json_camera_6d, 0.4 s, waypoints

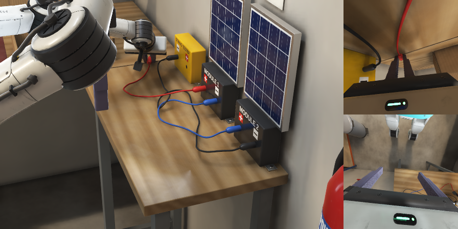R -148 -54 1034, -1 86 51, -27 -49 83, 128. L -74 -188 1785, 5 18 98, -100 -4 5, 16. Camera 767, 1 -86 -51
{"right": {"position": [-0.148, -0.054, 1.034], "rotation": [-0.962, 0.136, -0.239, -0.275, -0.492, 0.826], "gripper": 0.128}, "left": {"position": [-0.074, -0.188, 1.785], "rotation": [-0.051, 0.983, -0.178, -0.998, -0.042, 0.054], "gripper": 0.016}}

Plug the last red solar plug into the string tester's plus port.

{"right": {"position": [-0.148, -0.054, 1.034], "rotation": [-0.962, 0.136, -0.239, -0.275, -0.492, 0.826], "gripper": 0.128}, "left": {"position": [-0.075, -0.186, 1.782], "rotation": [-0.051, 0.983, -0.179, -0.998, -0.042, 0.053], "gripper": 0.000}}
